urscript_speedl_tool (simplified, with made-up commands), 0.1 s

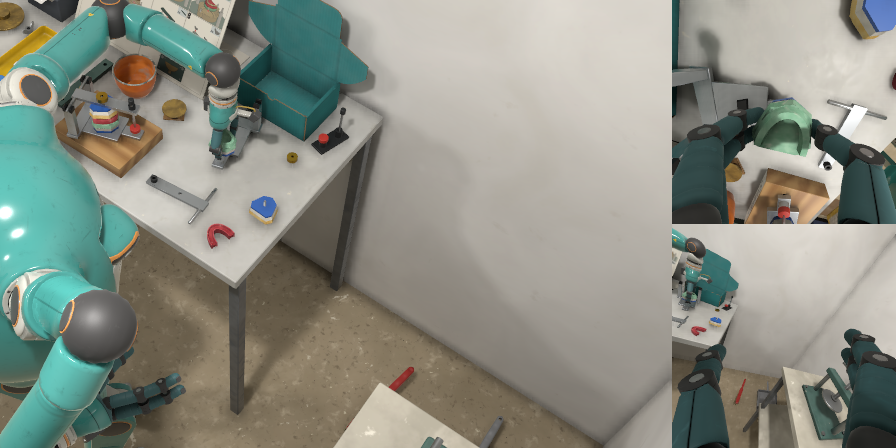R -173 1282 575, 73 9 67, 61 -52 -60, 126, tips 0 -75 146, 12 74 147, -12 74 147. L -109 1546 1255, -1 100 1, -25 1 -97, 46, tips 0 32 145, 12 -28 146, -12 -33 146. Base. Camera 1629, 8 83 56, 100 -10 0

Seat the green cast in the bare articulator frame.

right: speedl(in_tool([0.000, 0.000, 0.000, 0.00, 0.00, 0.00]), a=5)
right: rq_move(0)
right: set_thumb([0.000, 0.000, 0.000])
right: set_index([0.000, 0.000, 0.000])
right: set_middle([0.000, 0.000, 0.000])
left: speedl(in_tool([-0.036, -0.044, -0.004, 0.05, -0.02, 1.12]), a=5)
left: rq_move(191)
left: set_thumb([0.000, 0.000, 0.000])
left: set_index([0.000, 0.000, 0.000])
left: set_middle([0.000, 0.000, 0.000])
set_base([0.000, 0.000, 0.00])
